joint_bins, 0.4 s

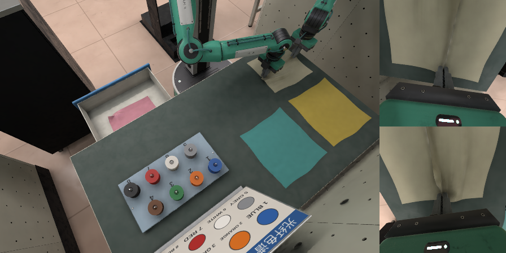R joints 42 20 -70 95 45 -92 -26, 498 -30 817, 1 1 -100, 100 4 1, 3. L joints 55 42 -89 105 58 -76 -22, 487 187 817, 0 0 -100, -100 -4 0, 2. Torso joints 746. Base. Camera 843 -691 1610, -36 22 -91, 55 83 -2

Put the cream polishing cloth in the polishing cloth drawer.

135 130 134 143 137 111 134 7 138 133 134 143 138 114 132 7 128 128 128 128
